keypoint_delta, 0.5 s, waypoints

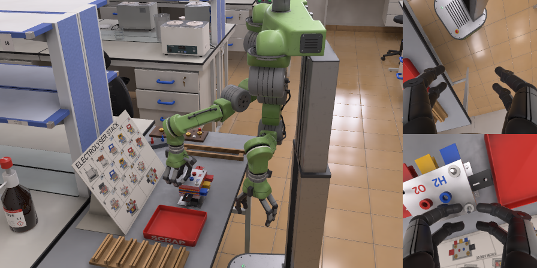R -125 984 1421, 0 100 0, -56 0 -83, 22, tips 18 -19 131, 18 19 131, -18 18 130, -18 -18 130. L 154 946 1161, 0 100 0, 79 0 -62, 93, tips 18 54 147, 18 -54 147, -18 -55 146, -18 55 147. Base. Camera 1076, -2 48 88, 100 4 0

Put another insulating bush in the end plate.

R499471510498500496503500504t500501500i500500500m500500500r500500500 L500500500503501496497500503t500500500i500499500m500499500r500501500 B500500500
